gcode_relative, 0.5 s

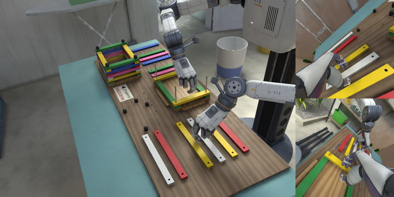R 487 -39 85, 2 -1 -100, 6 100 0, 23, tips 15 30 123, 23 68 125, 6 68 124, -10 41 64, -21 39 59. L 572 191 41, 0 0 -100, -99 10 0, 36, tips 15 -21 124, 24 -72 125, 6 -72 125, -10 -40 66, -21 -39 59. Base. Camera 999 694 756, -31 -72 -63, -88 46 -10

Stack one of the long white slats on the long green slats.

T1 G91 G1 X-16.5 Y-116.9 Z1.2 A0.2 B0.2 C-0.3 S29.6
T1 M100 (thumb) 0.0 -5.8 1.1
T1 M100 (index) 0.3 1.6 0.1
T1 M100 (middle) 0.1 1.9 0.8
T1 M100 (ring) 0.1 -0.1 1.9
T1 M100 (little) -0.3 -0.1 1.2
T2 G91 G1 X-0.5 Y-0.5 Z-11.9 A0.0 B0.0 C0.0 S21.6
T2 M100 (thumb) 0.3 -6.6 0.1
T2 M100 (index) -0.3 6.6 -0.5
T2 M100 (middle) 0.4 7.1 -0.1
